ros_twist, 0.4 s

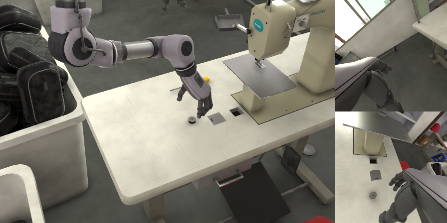R 256 -395 152, -14 25 -96, 48 -83 -29, 69, tips 15 3 125, 25 91 126, 5 83 124, -14 85 122, -36 86 110. L 611 121 184, 0 0 -100, -100 0 0, 96, tips 15 12 123, 26 -105 124, 5 -106 125, -16 -106 122, -40 -102 103. Base. Camera -367 -1033 935, 46 57 -68, 77 -64 -1

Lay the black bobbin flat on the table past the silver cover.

right_twist: {linear: {x: -0.003, y: -0.001, z: 0.008}, angular: {x: -0.01, y: 0.00, z: 0.00}}
right_gripper: {position: 0.096}
right_thumb: {thumb_x: 0.000, thumb_y: -0.026, thumb_z: -0.005}
right_index: {index_x: 0.003, index_y: 0.023, index_z: -0.002}
right_middle: {middle_x: 0.000, middle_y: 0.047, middle_z: 0.001}
right_ring: {ring_x: -0.002, ring_y: 0.038, ring_z: 0.001}
right_little: {little_x: -0.006, little_y: 0.027, little_z: -0.015}
left_twist: {linear: {x: 0.000, y: 0.000, z: 0.000}, angular: {x: 0.00, y: 0.00, z: 0.00}}
left_gripper: {position: 0.096}
left_thumb: {thumb_x: 0.000, thumb_y: 0.000, thumb_z: 0.000}
left_index: {index_x: 0.000, index_y: 0.000, index_z: 0.000}
left_middle: {middle_x: 0.000, middle_y: 0.000, middle_z: 0.000}
left_ring: {ring_x: 0.000, ring_y: 0.000, ring_z: 0.000}
left_little: {little_x: 0.000, little_y: 0.000, little_z: 0.000}
cmd_vel: {linear: {x: 0.000, y: 0.000}, angular: {z: 0.000}}
